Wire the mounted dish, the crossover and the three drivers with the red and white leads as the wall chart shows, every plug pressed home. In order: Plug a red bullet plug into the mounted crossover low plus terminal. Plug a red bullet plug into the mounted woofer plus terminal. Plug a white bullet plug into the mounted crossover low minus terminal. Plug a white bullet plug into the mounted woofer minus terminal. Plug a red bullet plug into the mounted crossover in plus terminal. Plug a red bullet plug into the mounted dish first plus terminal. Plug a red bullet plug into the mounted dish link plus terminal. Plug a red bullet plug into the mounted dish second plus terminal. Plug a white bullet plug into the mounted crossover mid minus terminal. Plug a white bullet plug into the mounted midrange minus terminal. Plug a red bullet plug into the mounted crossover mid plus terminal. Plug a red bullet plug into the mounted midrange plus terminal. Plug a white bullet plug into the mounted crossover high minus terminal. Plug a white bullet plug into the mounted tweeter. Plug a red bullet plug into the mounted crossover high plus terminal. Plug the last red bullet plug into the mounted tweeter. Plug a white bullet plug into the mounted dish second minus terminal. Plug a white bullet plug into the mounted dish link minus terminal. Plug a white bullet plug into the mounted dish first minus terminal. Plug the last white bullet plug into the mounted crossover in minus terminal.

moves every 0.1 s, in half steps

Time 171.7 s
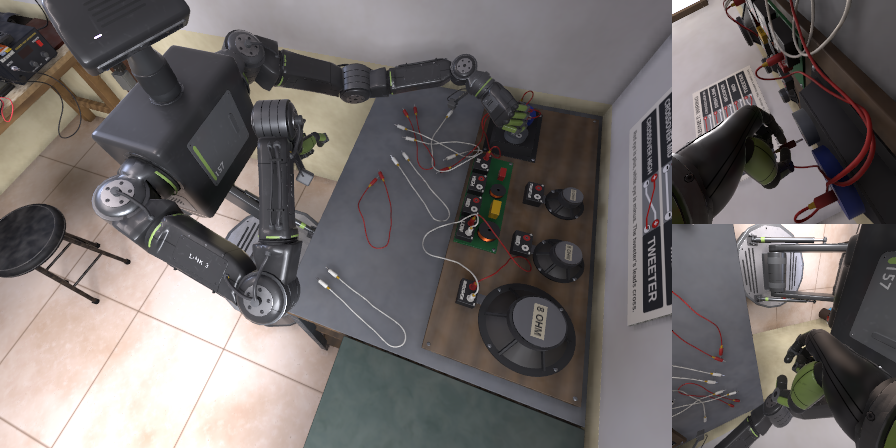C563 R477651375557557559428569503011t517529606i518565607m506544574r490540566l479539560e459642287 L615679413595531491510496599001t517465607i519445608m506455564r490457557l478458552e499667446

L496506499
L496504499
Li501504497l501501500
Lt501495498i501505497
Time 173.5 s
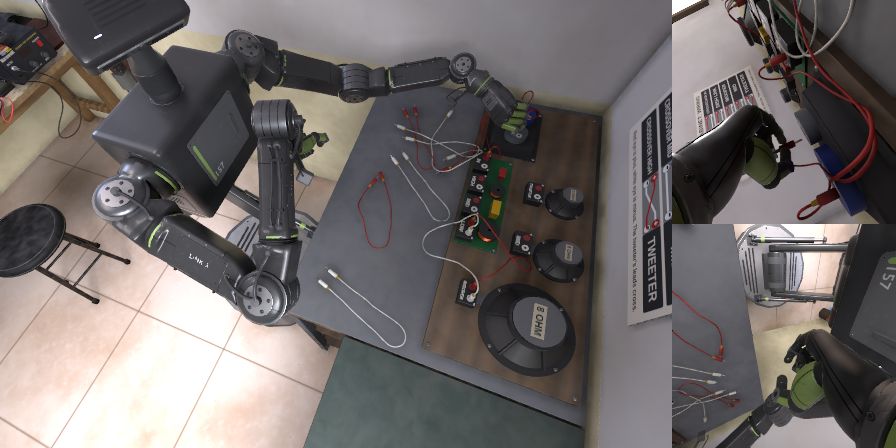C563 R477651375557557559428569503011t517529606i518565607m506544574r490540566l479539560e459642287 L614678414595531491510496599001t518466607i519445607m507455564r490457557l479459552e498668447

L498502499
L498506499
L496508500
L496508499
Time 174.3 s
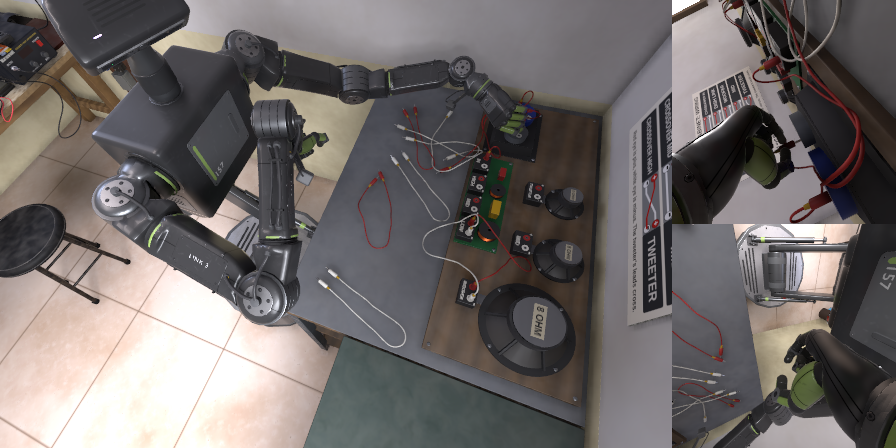C563 R477651375557557559428569503011t517529606i518565607m506544574r490540566l479539560e459642287 L614681414595531491510496599001t518466607i519445607m507455564r490457557l479459552e498668446

L498498499
Lt501495498i501505497m500500501
L501502498t501492496i501507495
L503506497i501508495m500500499r500500499
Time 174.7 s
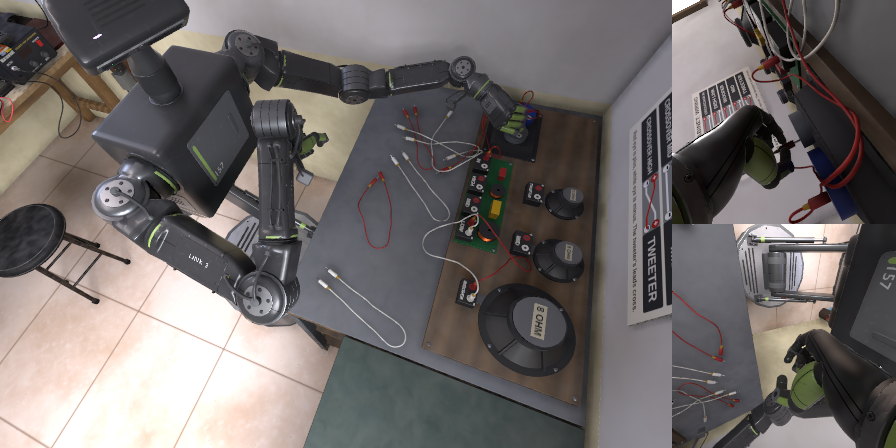C563 R477651375557557559428569503011t517529606i518565607m506544574r490540566l479539560e459642287 L615681414595530491510496599001t517466607i519445607m507455564r490457557l479459552e498668446

L499510497t502490496i502509495
L496512500t502488494i502510494l500499499
L496516500t502486493i502512493
L498516499t503485492i502514491
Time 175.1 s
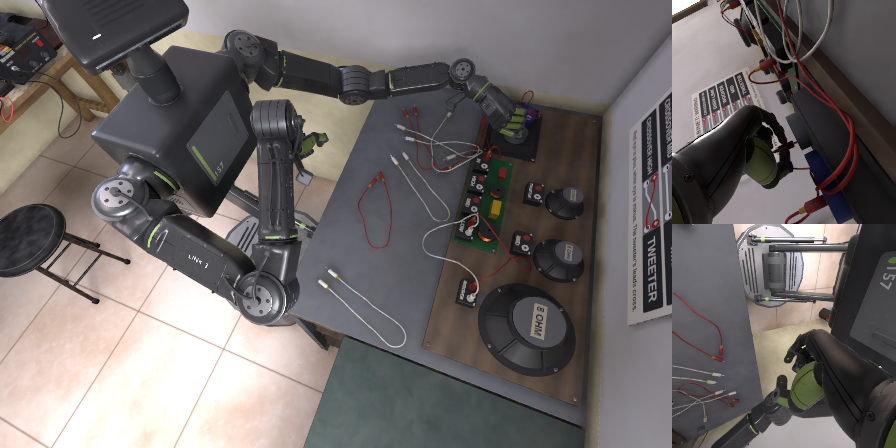C563 R477651375557557559428569503011t517529606i518565607m506544574r490540566l479539560e459642287 L615682413595530491510497599000t516465607i520445607m507455563r490457556l478458551e498668445

L500520500t504484491i502515490
L501522498t505482489i503516488
L496520499
L491522501
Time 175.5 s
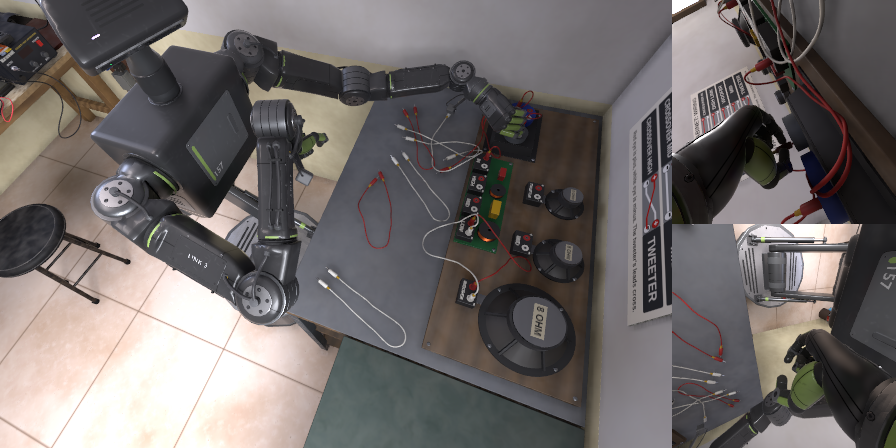C563 R477651375557557559428569503011t517529606i518565607m506544574r490540566l479539560e460642287 L615684413595530491510497599000t515465607i519445607m507455563r490457556l478458551e499668444

L492524503
L497522503
L499522502
L498520499
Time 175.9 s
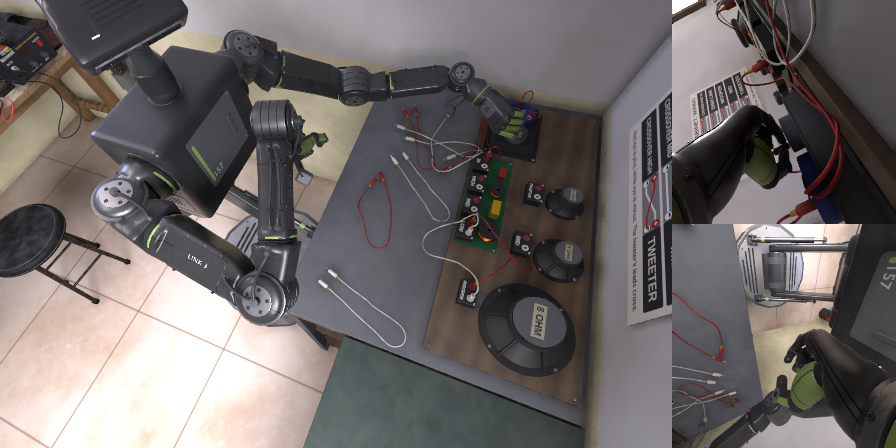C563 R477651375557557559428569503011t517529606i518565607m506544574r490540566l479539560e459642287 L615685414595530491510497599000t515465607i519444607m507455563r490457556l478458551e499668444

hold
hold
L498502499t503490495i502509495
L496490499t499500500i500501500
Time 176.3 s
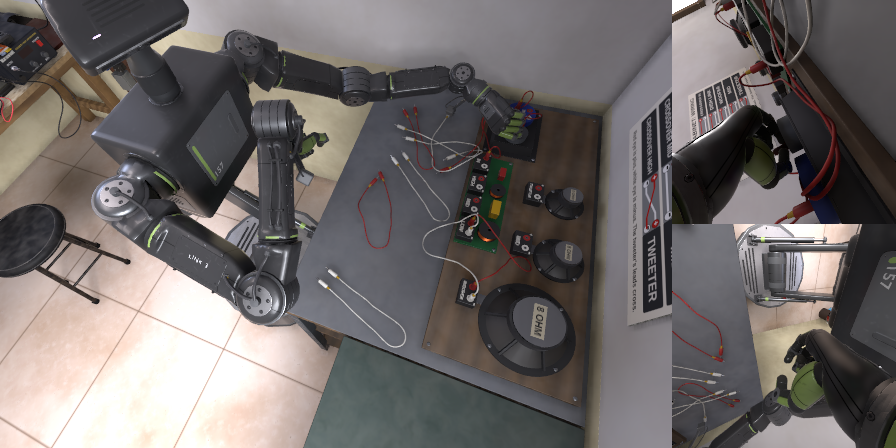C563 R477651375557557559428569503011t517529606i518565607m506544574r490540566l479539560e459642287 L615686413595531491510496599000t515465607i519444608m507455563r490457556l478458551e499668444

L496488499t500502500i500498500
L498482499t500504501i499496499
L498456499
L499436497t502495500i500504501m500501511r500503510l501503509
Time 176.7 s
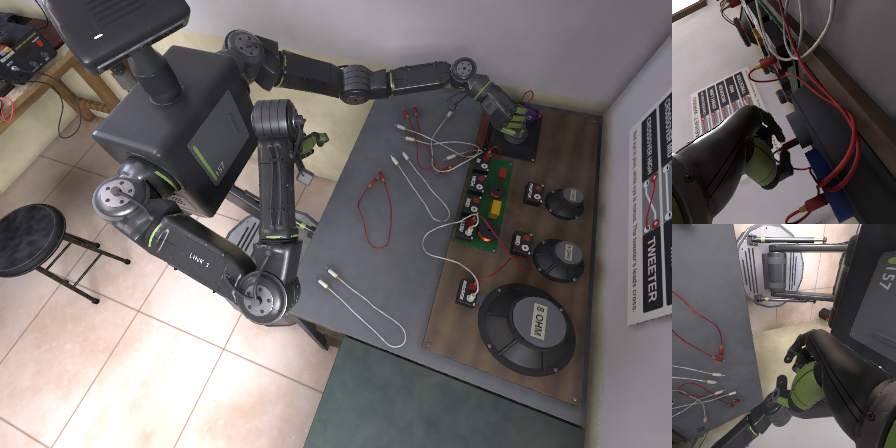C563 R477651375557557559428569503011t517529606i518565607m506544574r490540566l479539560e460642287 L615680414595531491510496599005t515468608i518441607m507455563r490458557l478458551e499668445

L498452499t502494499i500504501
Li501504501
Lt501497499i501505499
L498500499
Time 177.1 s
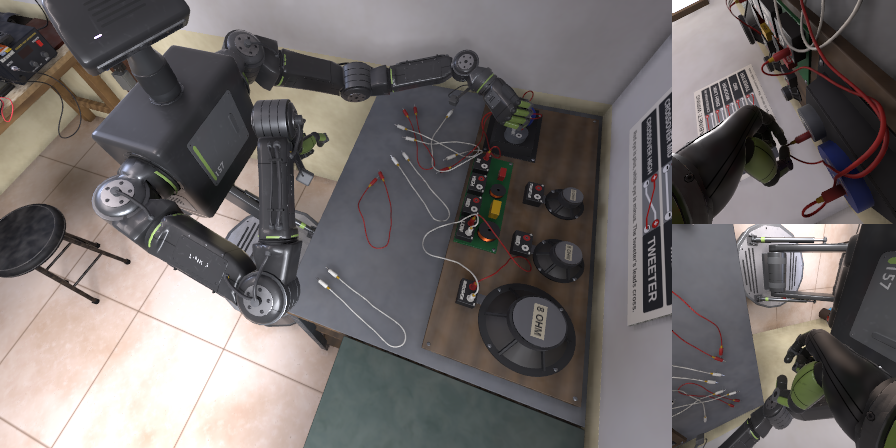C563 R477651375557557559428569503011t517529606i518565607m506544574r490540566l479539560e459642287 L615676414595531492510496599000t517462607i519448608m507456574r490460566l479461560e499666446

L496502499t500498500i500503500
L496504499t500497500i500503500
L496512499t500496500i500504499
L498520499t501495499
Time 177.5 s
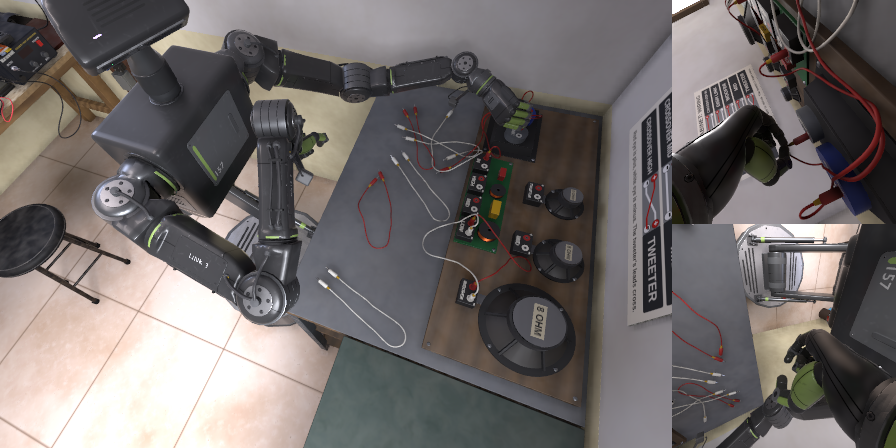C563 R477651375557557559428569503011t517529606i518565607m506544574r490540566l479539560e459642287 L615678413595530491510497599000t516460608i519449609m507456574r490460566l479461560e499667446

L496524499t501494499
L496528500t501497498i500503498
L496532499t502493496i502506496m500500498r500499498l500500498
L498534495t502490493i502510493m500500497r500500497
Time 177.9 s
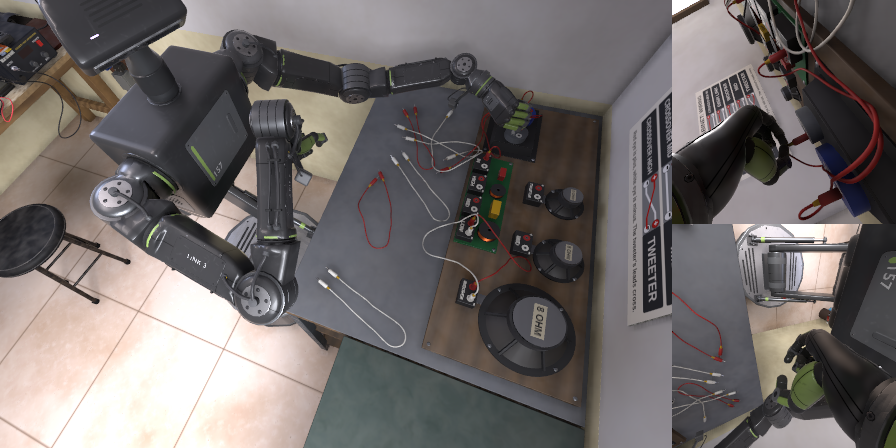C563 R477650375557557559428569503011t517529606i518565607m506544574r490540566l479539560e459642287 L615677413596528491510497599000t517460608i520449609m507456573r490460565l479461559e499667445

L499536497t502489493i502511493m500500497l501500497
L499538502m500500497r500500497
L499536504m500500497r500500497l501499497
L498536506m500500497r500500497
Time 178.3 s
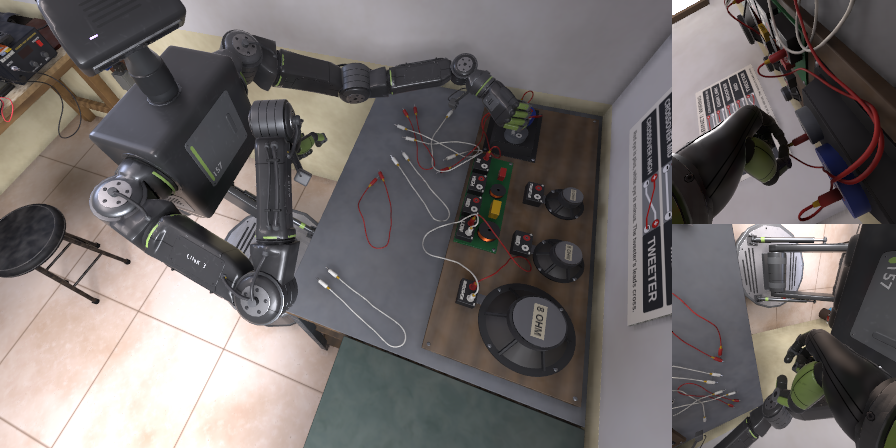C563 R477650375557557559428569503011t517529606i518565607m506544574r490540566l479539560e459642287 L615678413595529491510497599000t516460607i519449608m507456569r490460561l479460555e499666444

Lm500500497r500500497l500500498
L497536503m500500497r500499497l500500498
Lm500500497l500500498
L497536501m500500497r500499498l500499498
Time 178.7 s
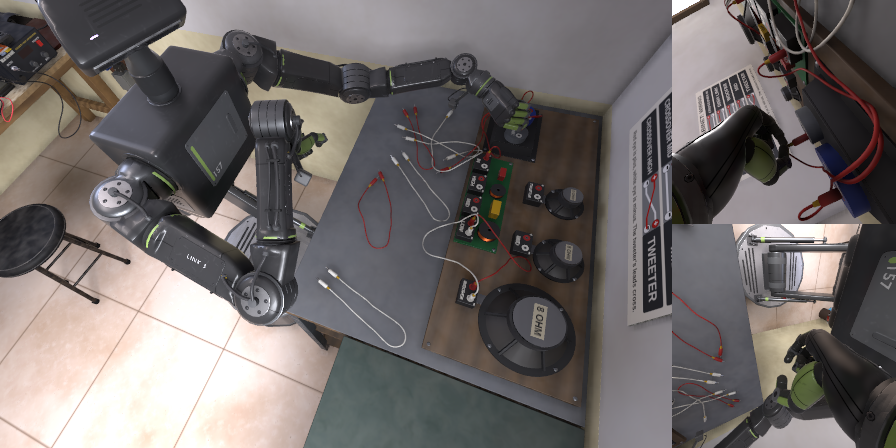C563 R477650375557557559428569503011t517529606i518565607m506544574r490540566l479539560e459642287 L615678413595528491510497599000t516460607i519449608m507456565r490459558l479460553e499666445

Lr500499498
Lm500499498l500499499
Lr500499499l500499499
Lr500499499
L497532501i502510493
L497514501t502493495i501505495m500500502r500500501l500500501
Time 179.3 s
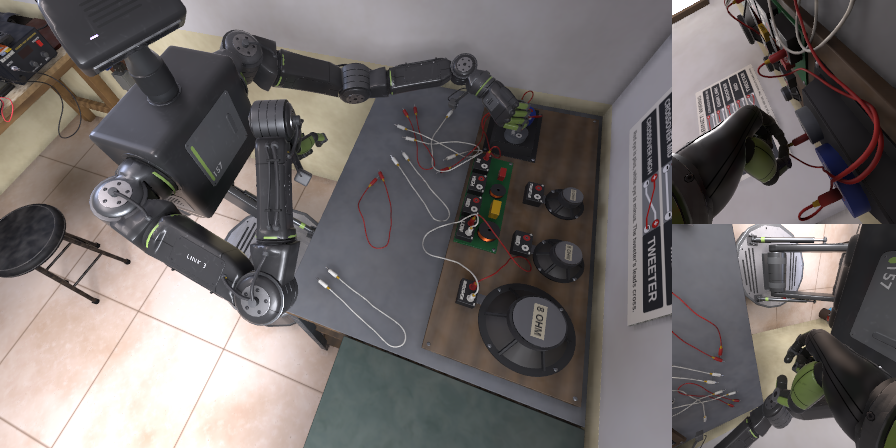C563 R477650375557557559428569503011t517529606i518565607m506544574r490540566l479539560e459642287 L615678413595529491510497599000t516460607i519449608m507455563r490458556l478459551e499666445

L496498499t502501498i500496498m500501504r500501504l501502505
L496494499t501507499i499491499m499500507r500502508
L494492500t501508500i499490500m499501505r500501505l501502506
L480482501t500507500i499493501m500500503
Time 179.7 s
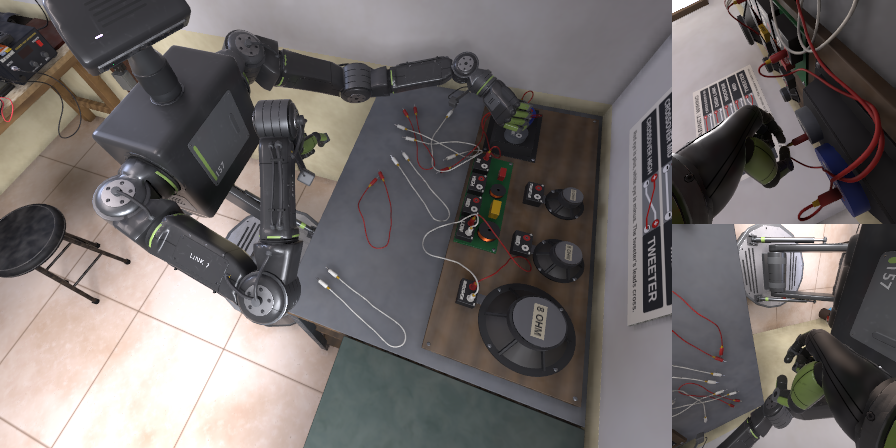C563 R478651375557557559428569503011t517529606i518565607m506544574r490540566l479539560e460642287 L615678413595531491510496599002t517465606i518441607m506456569r490460563l479461557e499667446

L468470500t500503501m500500502r500500502l500500502
L468462500m500500502l500500501
L471456501499500504500t500499500m500500502r500500502l500500501
L473458498492502525500m500500502r500500502
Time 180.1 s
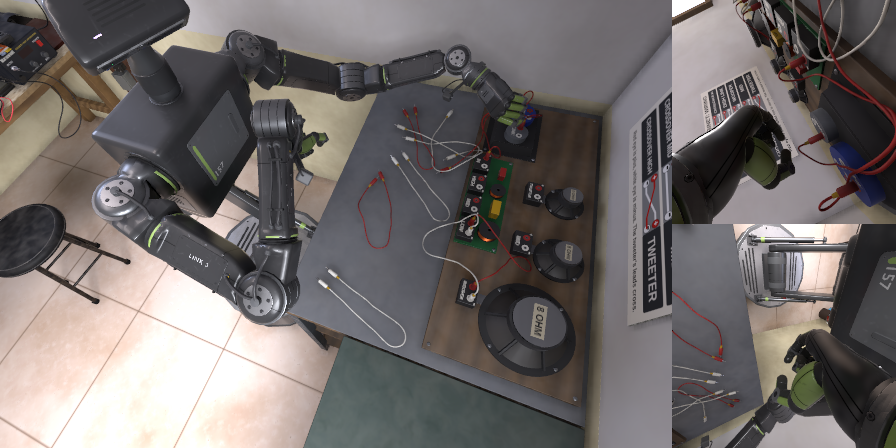C563 R477650375557557559428569503011t517529606i518565607m506544574r490540566l479539560e460642287 L609671414594532492510496599006t517468607i518438607m506456571r490460565l479461559e496670451

L471464492484502550500t500503500i499497500m500500502
L460472488482500562500t500504500m500500502
L445484486481500563500
L430496480481498563500i500499500m500500501
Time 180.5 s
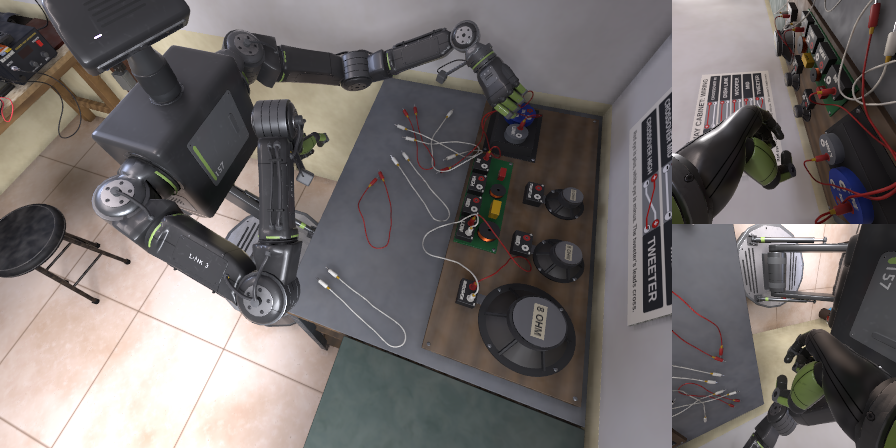C563 R477651375557557559428569503011t517529606i518565607m506544574r490540566l479539560e459642287 L600667411574565485509513599010t517471606i518435608m506456573r490460566l479461559e500661453

L423506477483496562500
L420518474486492566500
L425528472489488565500
L435538469491484565500e499504497
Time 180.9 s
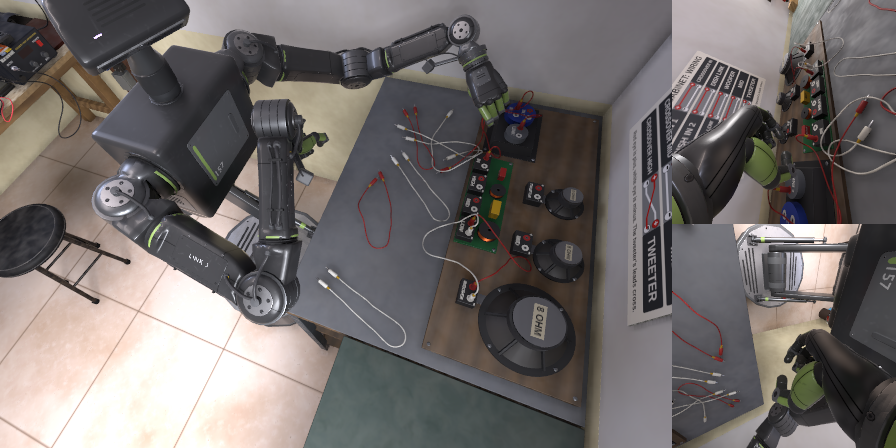C563 R477651375557557559428569503011t517529606i518565607m506544574r490540566l479539560e459642287 L582672406538590480495524597011t517471606i518435608m506456574r490460566l479461559e499662454

L448546473492482563500
L466546478494478562500
L480548481497474561500
L491544485499472560500
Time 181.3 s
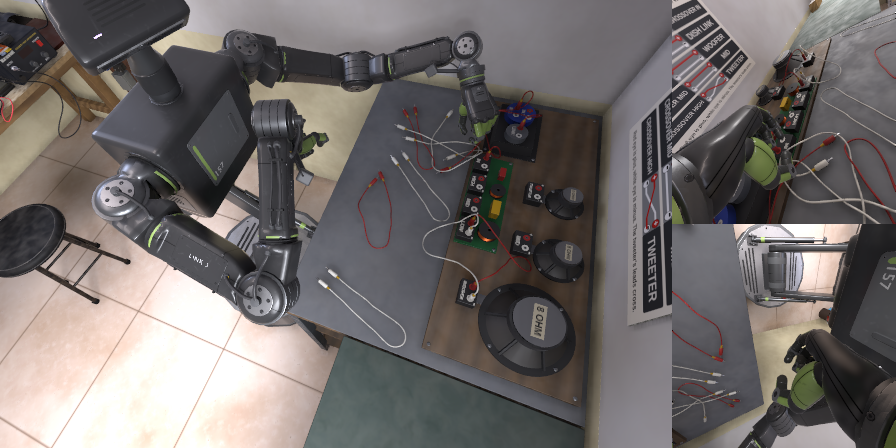C563 R477651375557557559428569503011t517529606i518565607m506544574r490540566l479539560e459642287 L573682401497598478469520593011t517471606i518435608m506456574r490460566l479461559e500662450

L497540490501472556500
L499526493502478542500
L497514497503486525500
L498504499502492512500
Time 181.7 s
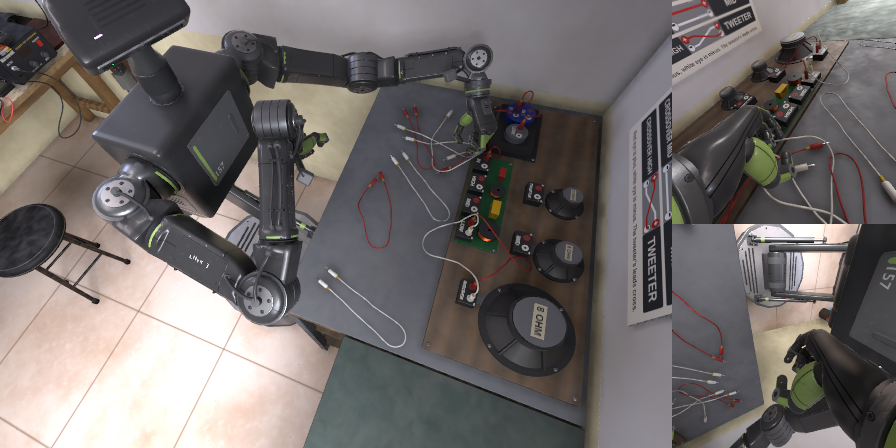C563 R477651375557557559428569503011t517529606i518565607m506544574r490540566l479539560e460642287 L572689400469592476450505586011t517471606i518435608m506456574r490460566l479461559e504657443

L498500499500496504500
hold
hold
hold
L496498499
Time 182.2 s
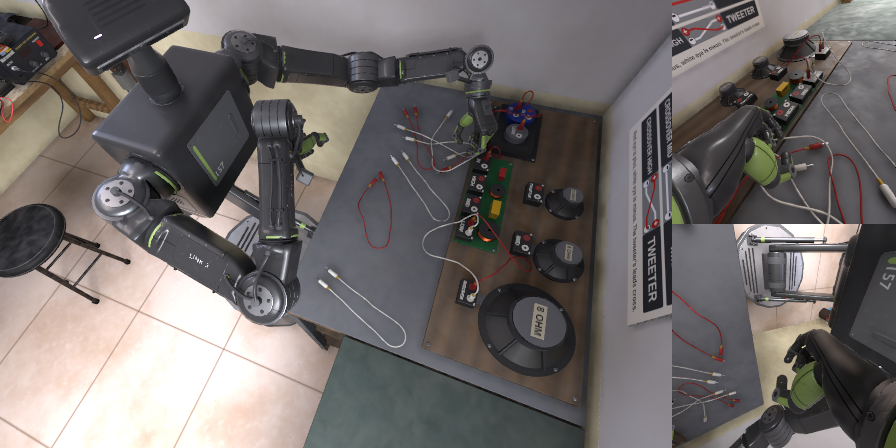C563 R477651375557557559428569503011t517529606i518565607m506544574r490540566l479539560e460642287 L572689400467591476448504586011t517471606i518435608m506456574r490460566l479461559e504656443

hold
hold
hold
L478514491500502500500
L461532484
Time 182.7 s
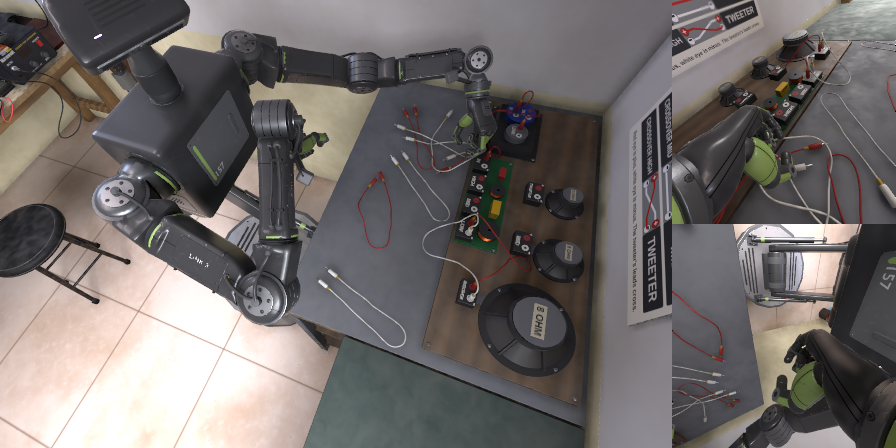C563 R477651375557557559428569503011t517529606i518565607m506544574r490540566l479539560e460642287 L571690399467591476449504586011t517471606i518435608m506456574r490460566l479461559e503659444

L452542481500502500500
L456538480498502499500
L468532483
L484524487
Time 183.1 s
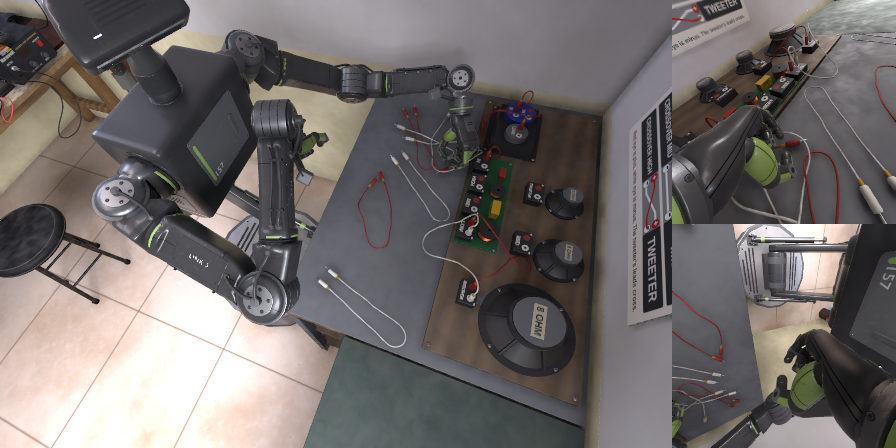C563 R477651375557557559428569503011t517529606i518565607m506544574r490540566l479539560e459642287 L562699395467591476450505586011t517471606i518435608m506456574r490460566l479461559e497670447

L493516484
L494514483
L495514485
L497518492t500495500i500505500
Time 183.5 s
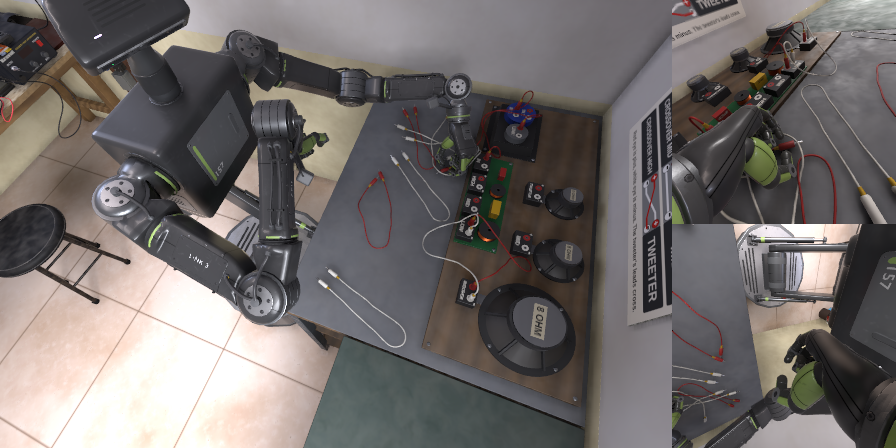C563 R477651375557557559428569503011t517529606i518565607m506544574r490540566l479539560e459642287 L562703392467591476450505586011t517471606i518435608m506456574r490460566l479461559e496671446

L499514497
L498510499i501505500
Li501505500
Li501505500
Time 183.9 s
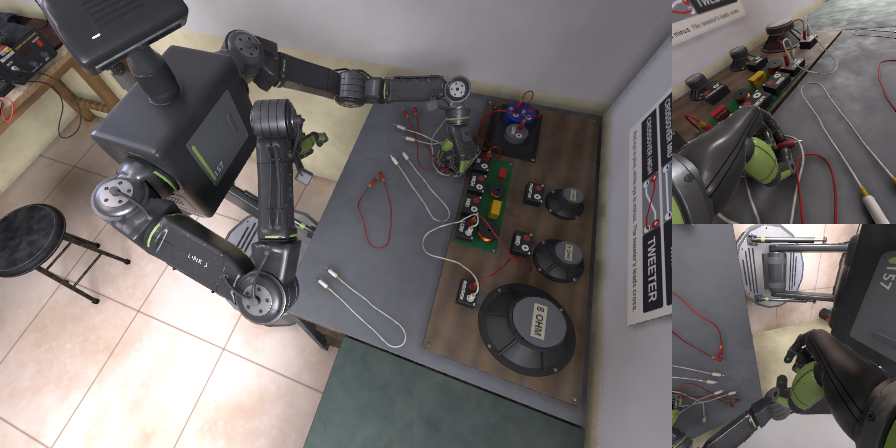C563 R477651375557557559428569503011t517529606i518565607m506544574r490540566l479539560e460642287 L562704392467591476450505586003t519467605i518441608m506456574r490460566l479461559e496671445

Lt498498501i500505500
Lt498497501i500505500
Lt499500500i500502499
Lt499496498i501505497m500500498r500500498l500499498
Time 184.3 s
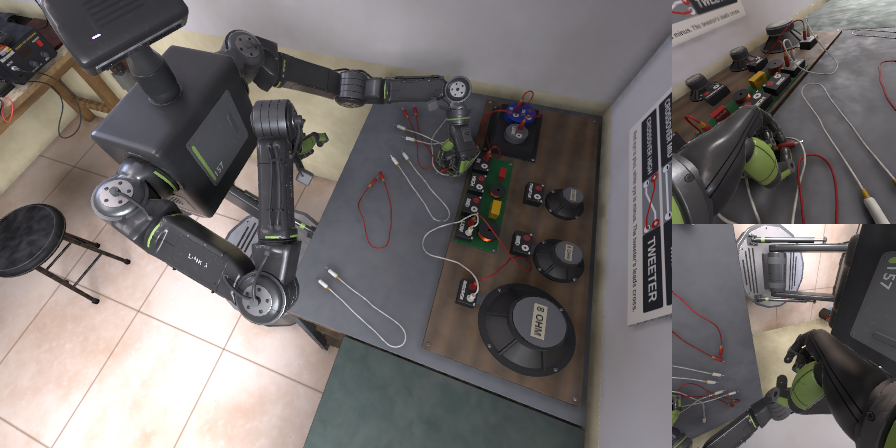C563 R477651375557557559428569503011t517529606i518565607m506544574r490540566l479539560e459642287 L562704392467591475450505586001t519466606i518444608m506456574r490460566l479461559e496671445

Lt500492497i502508495m500500497r500500497l501500497
Lt500491497i502509496m500500497l501500497
Lm500500497r500500497l501499497
Lm500500497r500500497l500500498
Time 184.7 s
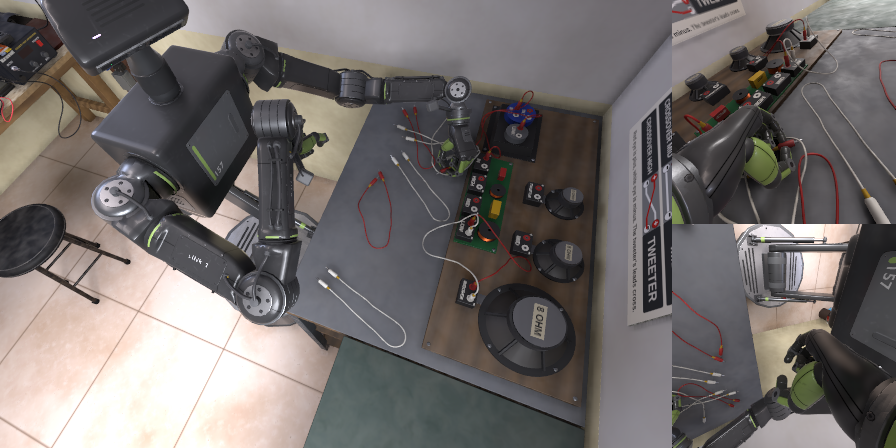C563 R477651375557557559428569503011t517529606i518565607m506544574r490540566l479539560e459642287 L562704392467591476450505586000t519465605i520445608m506456570r491460563l479461556e496671445

Lm500500497l500500498
L499498504503502497500m500500497r500500497l500500498
L509476510506506490500
L523446522511512478500m500500497r499499497l500499498
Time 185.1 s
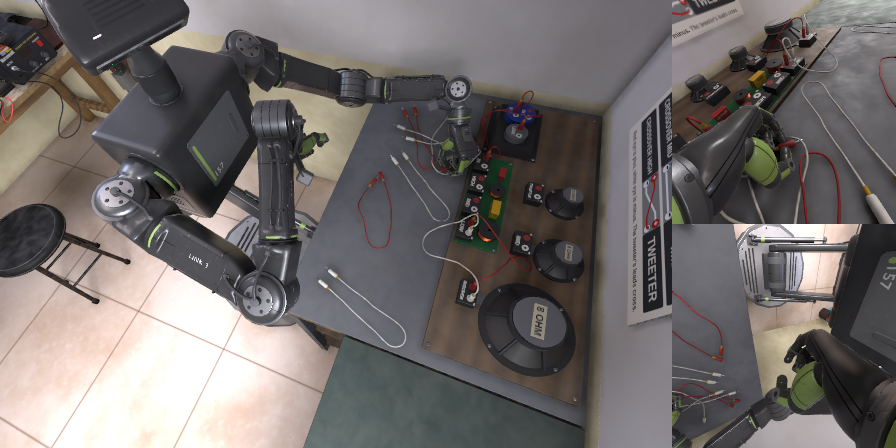C563 R477651375557557559428569503011t517529606i518565607m506544574r490540566l479539560e459642287 L563703393470593478451504587000t519465606i520445608m506456567r491460559l479460553e497671445

L538414535515514467500t500494498i500507497m500500497l500499498
L547402545518514460500t499496499i499505498
L553402551517514457500m500499499r500499499l500499499
L560412554516512455500t500495498r500498499l500499500
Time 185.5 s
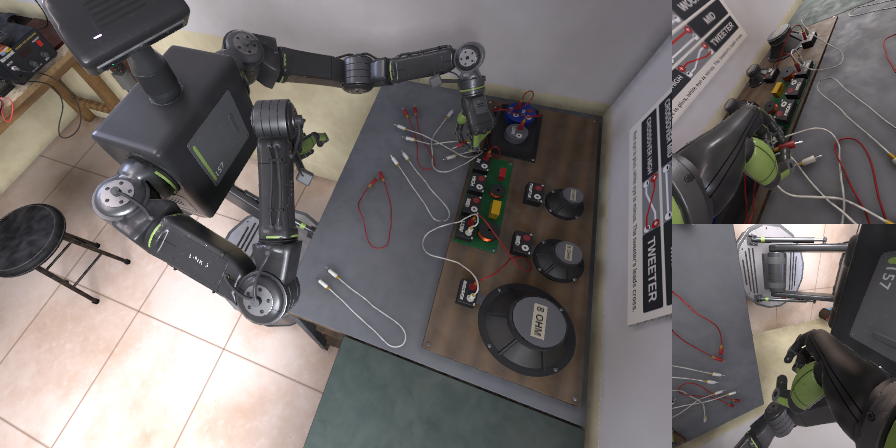C563 R477651375557557559428569503011t517529606i518565607m506544574r490540566l479539560e460642287 L574685403495600492462506592000t517466607i519445608m506456564r490459557l478459552e501660449

L568422556515510452500r500498500
L574430556515508448500
L582442555515506446500
L587456552517504447500i501505497
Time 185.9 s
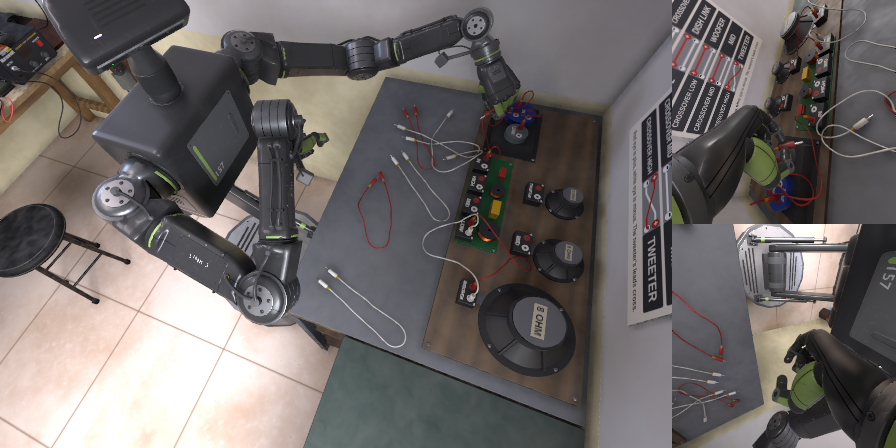C563 R477651375557557559428569503011t517529606i518565607m506544574r490540566l479539560e459642287 L592670415531595502470508595001t518466607i519445608m506455564r490457557l478458552e504652451

L590468549518502445500t500493496i501506496r500500499
L592480544521500444500t501492496i502507496
L588492540521498442500m500500499l500500499
L580504532523498443500t501491495i502508495
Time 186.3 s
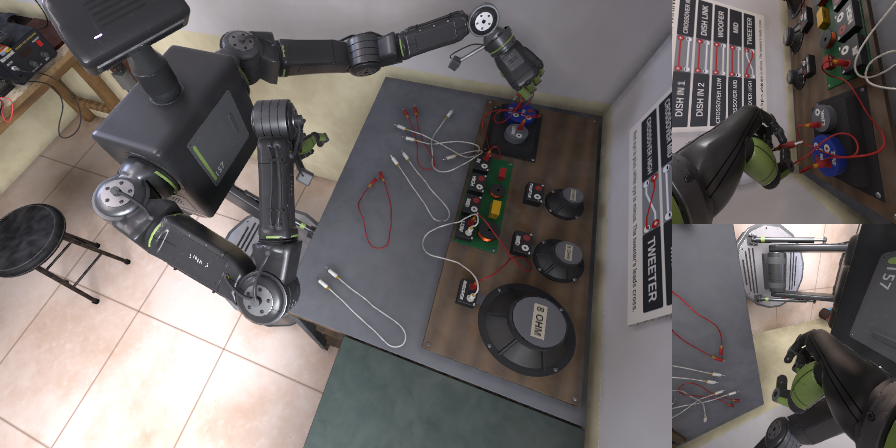C563 R477651375557557559428569503011t517529606i518565607m506544574r490540566l479539560e459642287 L613665426566574514474506596000t518465607i520445608m506455563r490457557l478458551e505648449

L568516525524496445500i501509495
L550520516521494453500t501490495
L529516509514496465500
L512510503509498478500
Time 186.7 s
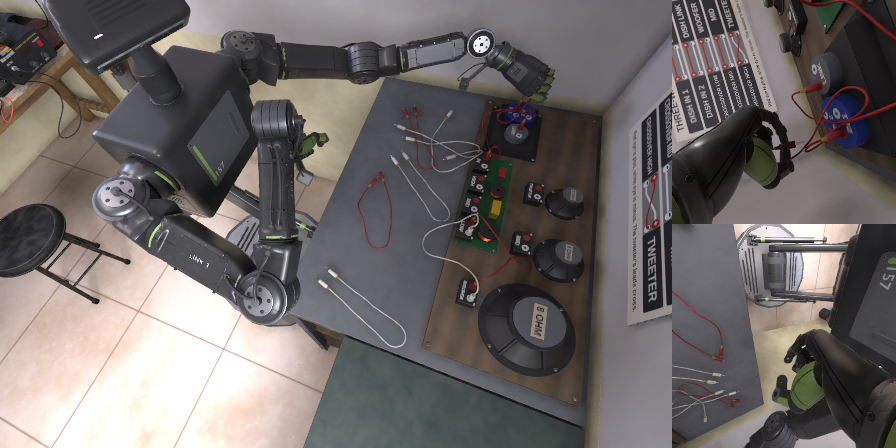C563 R477651375557557559428569503011t517529606i518565607m506544574r490540566l479539560e459642287 L625668431585546525472501596000t518465607i522446608m506455563r490457556l478458551e505653447

L502502501505498487500t501492496i498507496r500499499
Lt501494497i498505497
L496498499t501495498i499504498
Lm500500501r500500501l501500501
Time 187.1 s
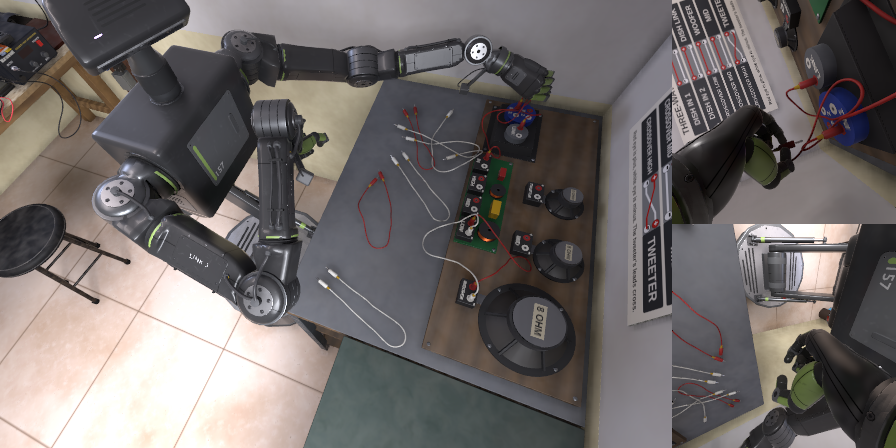C563 R477651375557557559428569503011t517529606i518565607m506544574r490540566l479539560e459642287 L626668431587540527471500596000t518466607i519445608m506455563r490457556l478458551e504655447

hold
Lr500501501
hold
hold
L494510498491500496500
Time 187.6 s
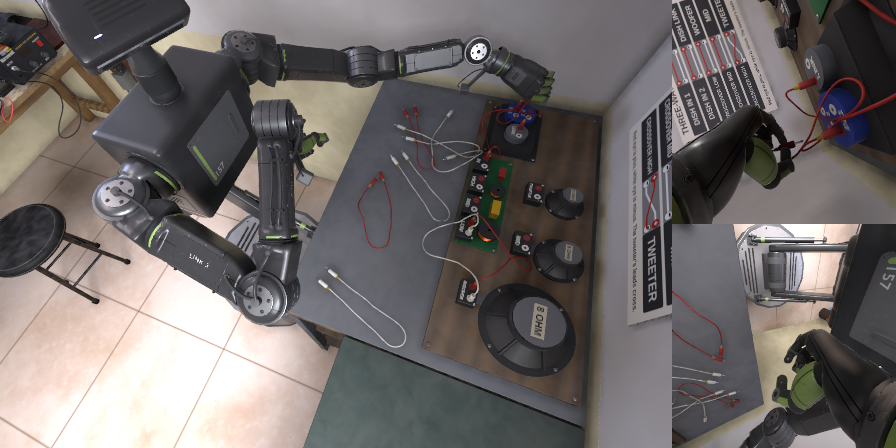C563 R477651375557557559428569503011t517529606i518565607m506544574r490540566l479539560e459642287 L626669431587541527471500596000t518466607i519445608m506455564r490458557l479458552e504655447

L493526497484500491500
L494536498m500500501
L494536498
L494530498
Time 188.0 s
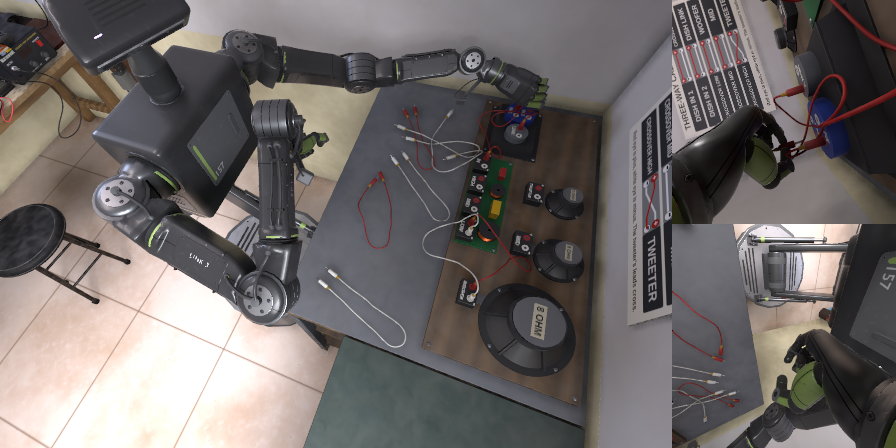C563 R477651375557557559428569503011t517529606i518565607m506544574r490540566l479539560e459642287 L626676430589539524471508595000t518466607i519445608m506455564r490458557l479458552e502660446

L494524498
L494512498
L496510499
L496508499
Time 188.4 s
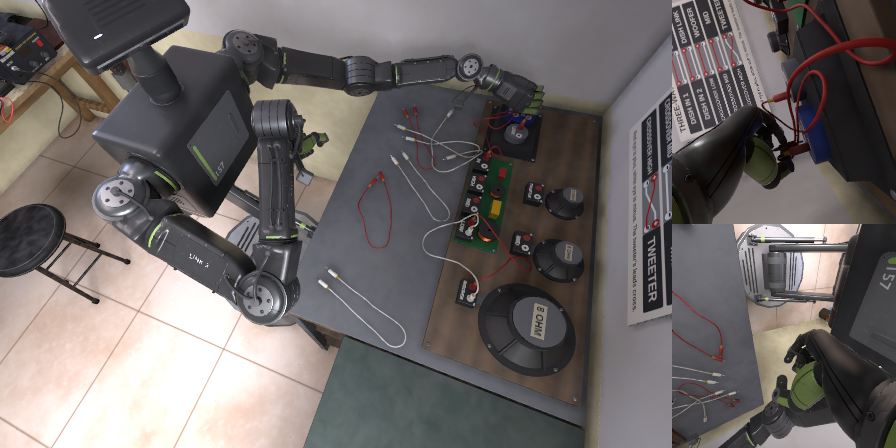C563 R477651375557557559428569503011t517529606i518565607m506544574r490540566l479539560e459642287 L626680430589539524471508595000t518466607i519445609m506455564r490458557l479458552e502661445

L496508499
Lt500494497i500505497
L496504499t501493497i501506497m500500499
Lt501493496i501507496r499499499
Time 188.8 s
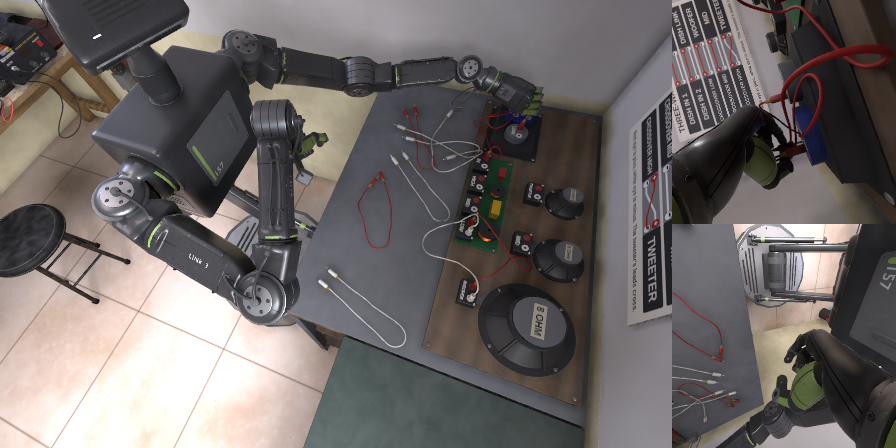C563 R477651375557557559428569503011t517529606i518565607m506544574r490540566l479539560e459642287 L626681430589539524471508595000t517465607i519445609m506455564r490458557l479458552e502661445

Lt502492496i502508495l500500499
Lt502491496i502509495m500500499
Lt502490495
hold
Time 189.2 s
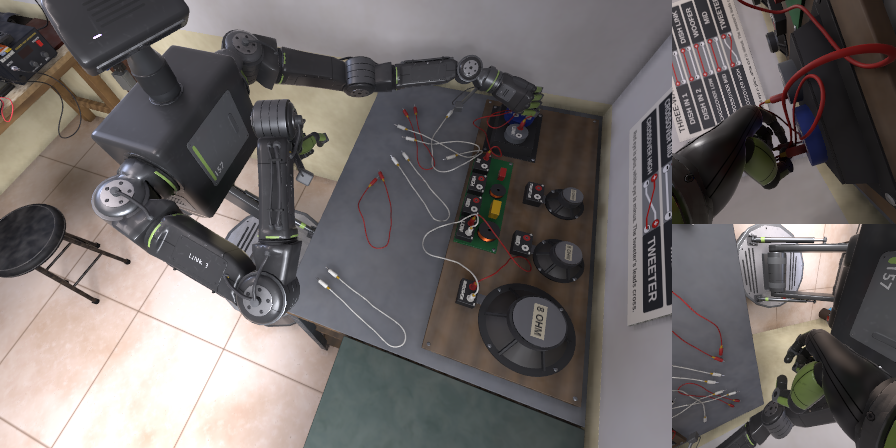C563 R477651375557557559428569503011t517529606i518565607m506544574r490540566l479539560e459642287 L626681430589539524471508595000t517465606i520445609m506455563r489457556l478458551e502661445

hold
L496494500
L496486500
L501484498500500500500t502492496i500508495
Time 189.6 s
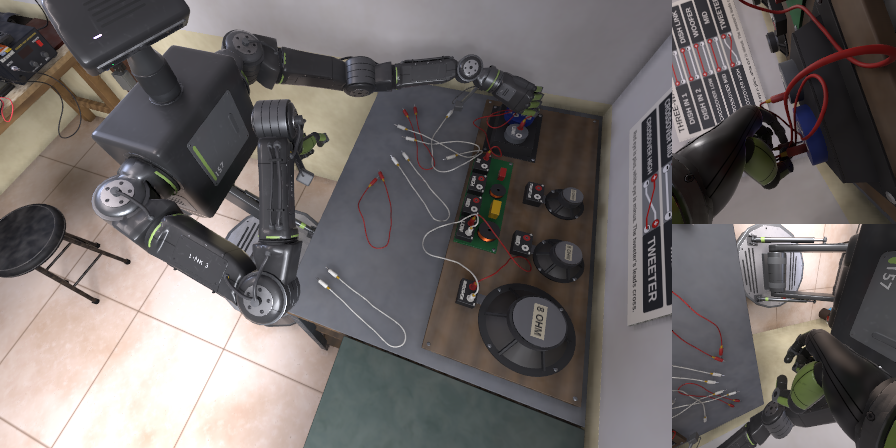C563 R477651375557557559428569503011t517529606i518565607m506544574r490540566l479539560e459642287 L626680430589539524471508595000t517465607i521445609m506455563r489457556l478458551e502661445

L503488497t501494498i499506497
Lt501495498i499505497
L497494497m500500501l500500501
Lr500501501
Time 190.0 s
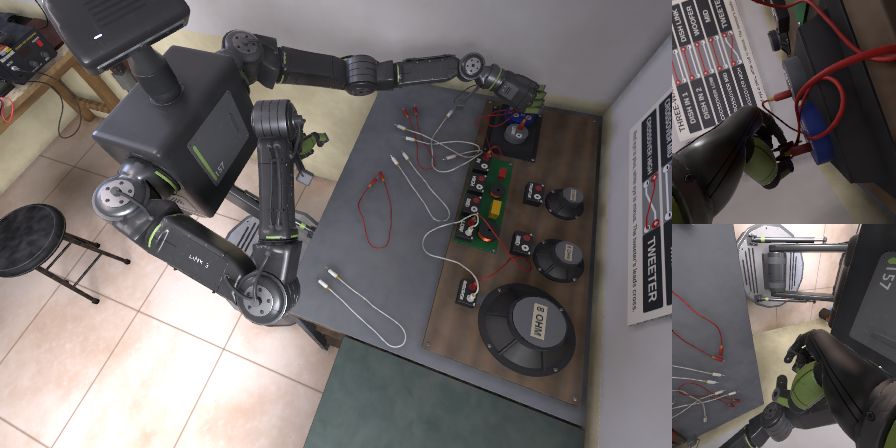C563 R477651375557557559428569503011t517529606i518565607m506544574r490540566l479539560e459642287 L626679430589539524471508595000t517465607i519445609m506455563r489457556l478458551e503660444

hold
hold
L498498499
L498500499
L496502499
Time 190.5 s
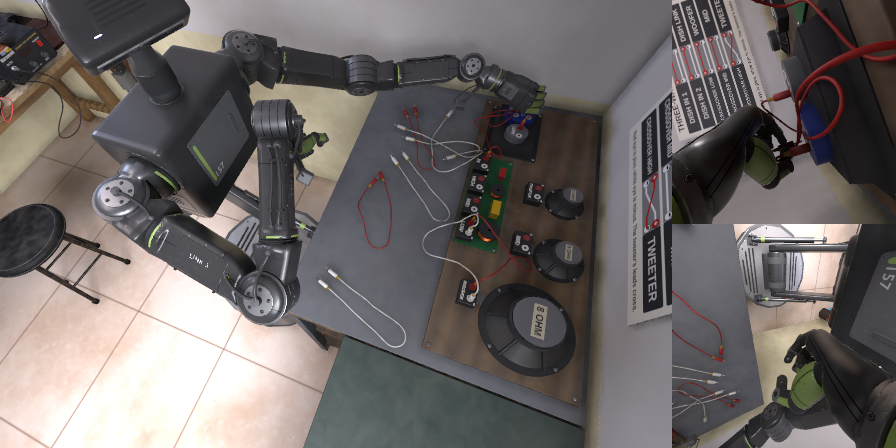C563 R477651375557557559428569503011t517529606i518565607m506544574r490540566l479539560e459642287 L627680430589539524471508595000t517465607i519445609m506455564r490458557l478458552e503659444

L496504499
L496508499
L496508499
Ll501500500
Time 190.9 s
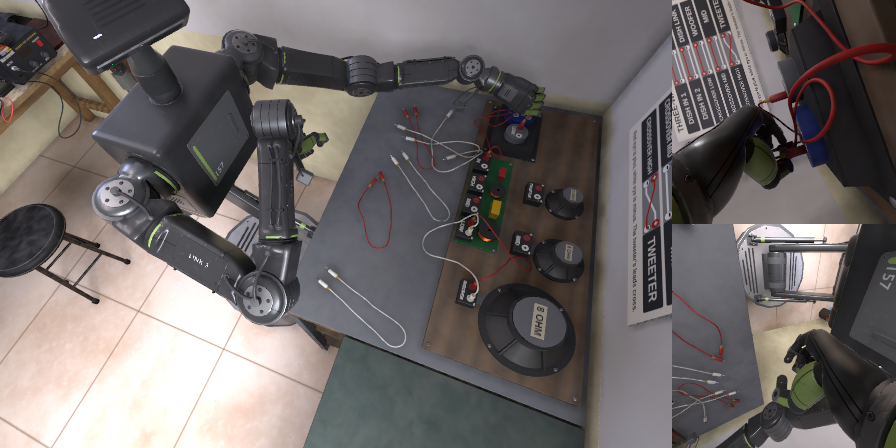C563 R477651375557557559428569503011t517529606i518565607m506544574r490540566l479539560e459642287 L627681430589539524471509595000t516465607i519445609m506455564r490458557l478458552e503659443

Lt501494497i501507496
Lt502493497r500499499
Lt502492496i502508495m500500499l500500499
L496504500t502491496i502509495
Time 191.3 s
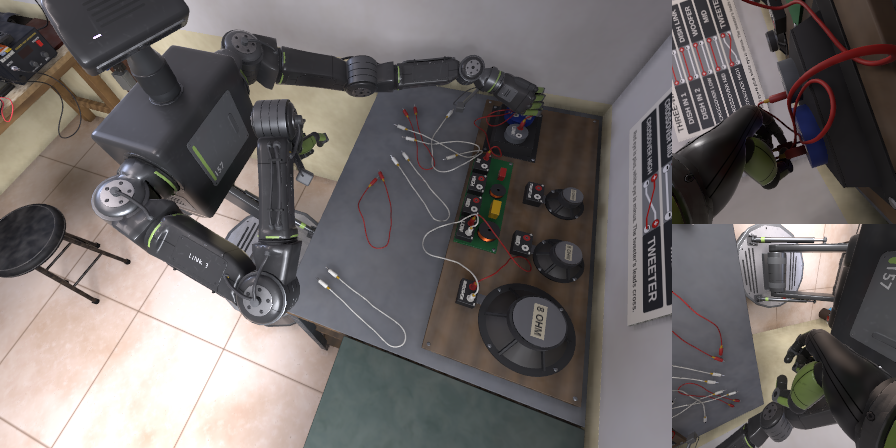C563 R477651375557557559428569503011t517529606i518565607m506544574r490540566l479539560e459642287 L627681430589539524471509595000t516465606i519445609m506455563r490457557l478458551e503659443

Lt502490495i502510494
hold
L496500500
L496490499
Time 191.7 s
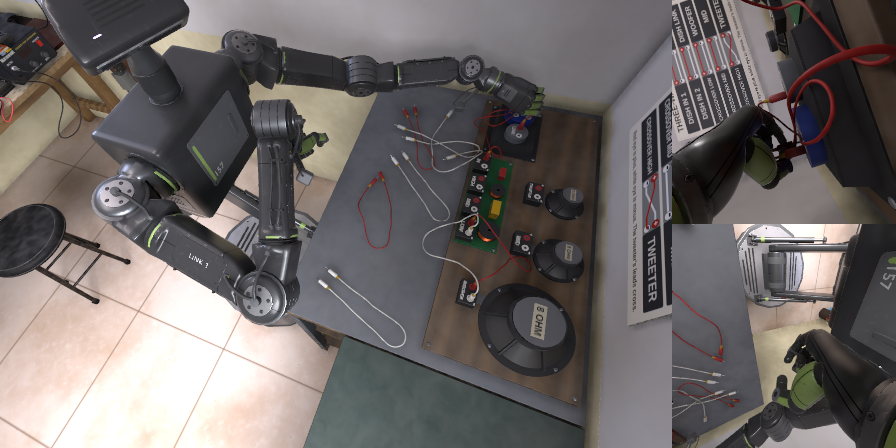C563 R477651375557557559428569503011t517529606i518565607m506544574r490540566l479539560e460642287 L627681430589539524471509595000t516465606i519445608m506455563r490457556l478458551e503660443

L494486500
L487486501t502493497i502507496r500500499
L482492501t501495498i501505497
Lm500500501r500500501
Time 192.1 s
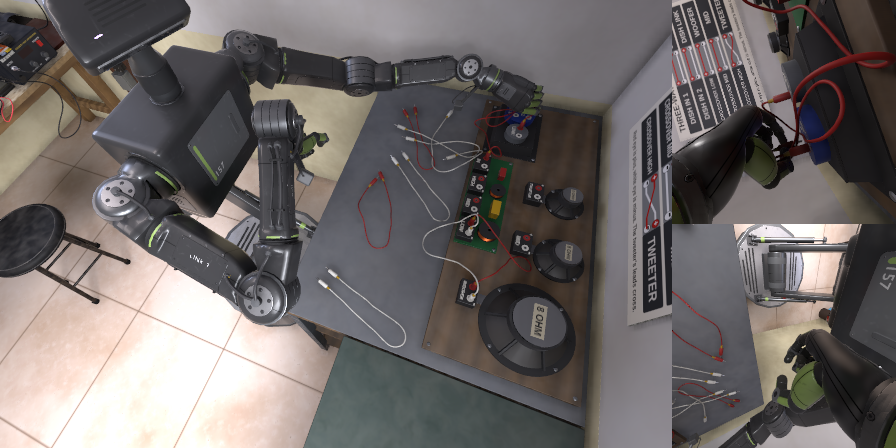C563 R477651375557557559428569503011t517529606i518565607m506544574r490540566l479539560e459642287 L625680430589539524471508595000t517465607i520445609m506455563r490457556l478458551e501662446

Lr500500501l501500501
hold
hold
hold
L496494500
